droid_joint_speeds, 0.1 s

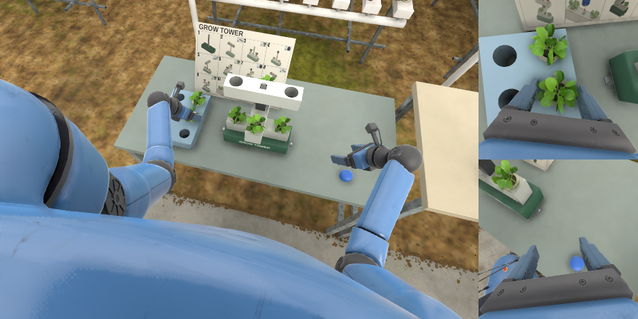R joints 10 10 94 28 -85 124, 576 -191 159, 37 42 -83, 75 -66 0, 80. L joints 32 21 63 24 -64 127, 597 440 65, 50 -12 -85, -24 -97 0, 75. Torso joints 706. Base. Camera 88 22 891, 41 16 -90, 36 -93 0

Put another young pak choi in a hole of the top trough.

[0.00, 0.00, 0.00, 0.00, 0.00, 0.00, 0.15, 0.00, -0.02, 0.03, 0.00, -0.01, 0.00, 0.23, 0.000, 0.000, 0.000, 0.00]
